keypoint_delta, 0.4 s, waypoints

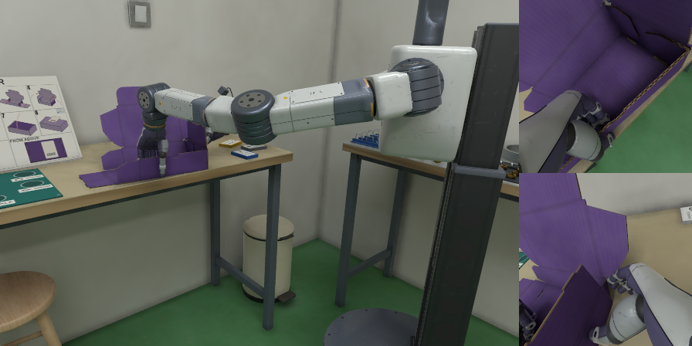R -211 316 1246, -51 62 -60, -68 14 72, 72, tips 11 7 125, 20 94 127, 4 96 126, -13 95 122, -27 95 107. L -273 351 1065, 15 94 -30, 44 -34 -83, 0, tips 16 -40 122, 21 -54 121, 5 -54 121, -13 -59 120, -28 -59 109. Camera 1186, 1 31 95, 100 -3 0

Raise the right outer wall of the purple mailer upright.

R500501487484504516510499495t504511500i500493500m500495500r500496500l500496501 L499521495506495492502500499t501481492i500506499m499499500r501499501l501500500
